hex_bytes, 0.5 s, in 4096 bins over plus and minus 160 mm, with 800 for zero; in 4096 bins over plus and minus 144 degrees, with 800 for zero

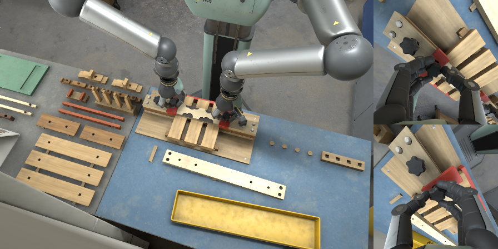R -85 962 575, 0 100 1, 76 -1 65, 28, tips 0 -20 144, 23 11 144, 0 25 147, -23 11 144. L 121 960 511, 0 100 -1, -92 0 -38, 27, tips 0 20 144, 23 -11 144, 0 -25 147, -23 -12 144. Base. Camera 1064, -3 90 44, 100 3 0

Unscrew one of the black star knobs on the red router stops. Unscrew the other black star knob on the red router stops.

80280C7FA801802481E4C8008008008008008008008008008008008008057F17FB80080648AE6F800800800800800800800800800800800800800800800
